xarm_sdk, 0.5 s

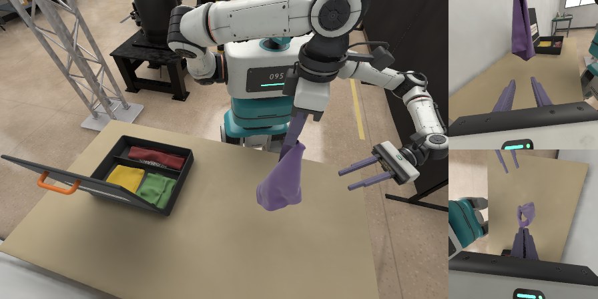R 460 -54 427, 0 0 -100, 92 -40 0, 2. L 467 188 196, 11 -91 -39, -99 -12 0, 43. Base. Camera 746 -230 780, -61 4 -79, 10 99 -2
right.set_servo_cartesian([459.6, -54.4, 427.2, -180.0, 0.2, 66.6])
right.set_gripper_position(17)
left.set_servo_cartesian([467.0, 187.7, 195.7, 179.5, -66.8, -82.4])
left.set_gripper_position(286)
base.move(0.0, 0.0, 0.0)

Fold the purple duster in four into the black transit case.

right.set_servo_cartesian([466.4, -52.6, 418.2, -180.0, 0.1, 52.9])
right.set_gripper_position(24)
left.set_servo_cartesian([475.7, 158.7, 205.8, 180.4, -67.8, -79.4])
left.set_gripper_position(266)
